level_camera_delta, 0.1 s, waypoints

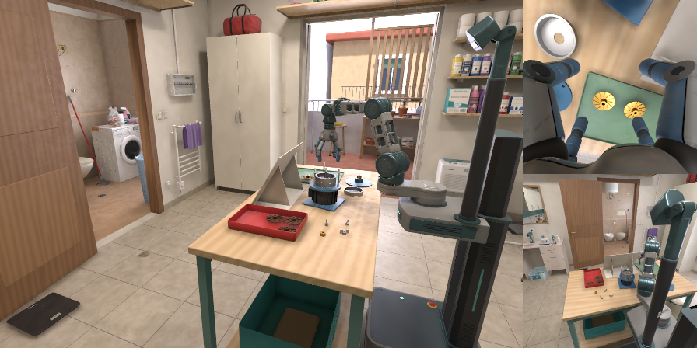R 370 396 1604, 0 100 -1, -66 1 75, 117, tips 0 -68 157, 68 0 157, 0 68 157, -67 0 157. Base. Camera 585, 0 29 96, 100 1 0

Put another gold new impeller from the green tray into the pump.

R522553595501500501501t500499500i500500500m500500500r499500500 B500500500
